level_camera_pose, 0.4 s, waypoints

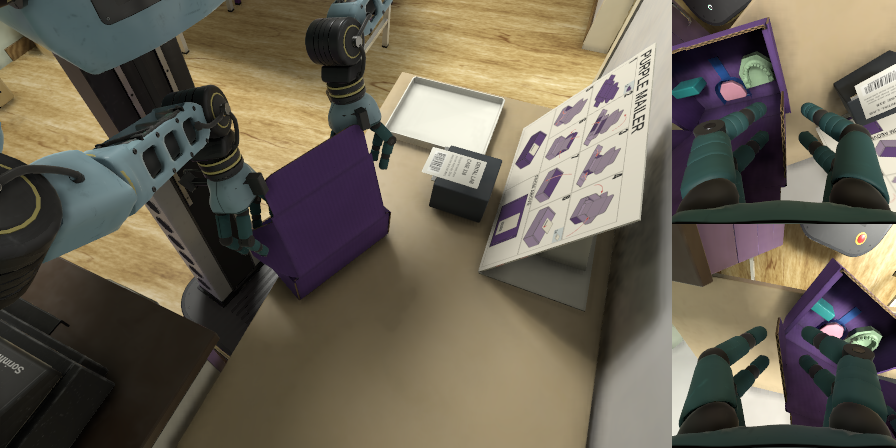R -150 574 371, 21 95 -25, 30 18 94, 35, tips 19 -25 131, 19 26 131, -19 25 131, -19 -25 131. L 28 577 522, 21 95 -25, 89 -8 44, 35, tips 19 25 131, 19 -26 131, -19 -25 131, -19 25 131. Base. Camera 1535, -4 83 56, 100 5 0
R462644343521595475530518594035t500500500i500500500m500500500r500500500 L507644381521595475589492544035t500500500i500500500m500500500r500500500 B500500500

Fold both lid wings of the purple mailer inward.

R462644343521595475530518594020t500509500i500493500m500491500r500509500 L507644381521595475589492544022t500493500i500507500m500508500r500492500
